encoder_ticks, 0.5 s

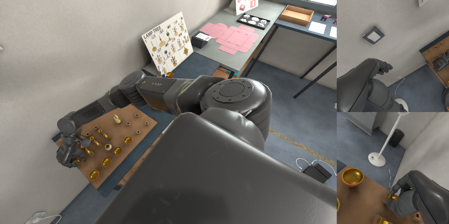R joints 63 10 -95 58 107 -44 -55, 458 54 39, -8 0 -100, 3 100 0, 0, tips 15 37 123, 17 58 124, 6 44 70, -10 40 61, -21 40 55. L joints 101 44 -57 94 83 -115 46, 445 244 541, -26 0 -97, -97 0 26, 96, tips 15 12 123, 21 -106 124, 4 -106 125, -13 -107 122, -28 -104 102. Torso joints 382. Base. Head -55 57. Camera 34 -56 701, 31 -45 -84, -82 -58 0
2762,2162,967,2703,3260,1544,1425,0,15,37,123,17,58,124,6,44,70,-10,40,61,-21,40,55,3199,2553,1398,3117,2996,735,2570,96,15,12,123,21,-106,124,4,-106,125,-13,-107,122,-28,-104,102,382,0,0,2048,1424,2696

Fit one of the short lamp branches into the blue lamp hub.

2773,2171,966,2726,3255,1542,1444,0,17,52,118,19,43,118,6,44,64,-10,41,57,-21,40,52,3199,2553,1398,3117,2996,734,2570,96,15,12,123,21,-106,124,4,-106,125,-13,-107,122,-28,-104,102,382,0,0,2048,1424,2696
